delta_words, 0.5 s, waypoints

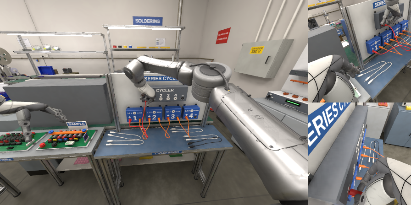R -53 284 605, -29 86 42, 94 34 -5, 0, tips 18 39 122, 19 61 123, 7 49 68, -12 47 60. L -433 280 334, 33 94 -10, -26 -1 -96, 104, tips 9 10 133, 25 -112 135, 6 -113 135, -11 -113 131. Base. Camera 1340, 0 44 90, 100 0 0

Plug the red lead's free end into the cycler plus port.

R right 1 down 2 near 8 tipaway 0 open 4t500496499i500504500m500500500r500500500 L away 1 B500500500
